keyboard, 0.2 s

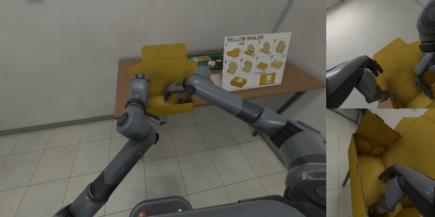R 58 491 488, -1 100 1, -82 -1 58, 76, tips 16 0 123, 28 91 125, 6 93 124, -17 94 121. L -75 345 418, 0 64 77, 1 77 -64, 52, tips 16 -12 123, 27 -81 125, 6 -81 124, -16 -81 121. Base. Head -7 49. Camera 1259, 0 75 66, 100 0 0

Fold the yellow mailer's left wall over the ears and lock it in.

R> x1 L> d17 f6 w3 x1 thumb 1 0 1
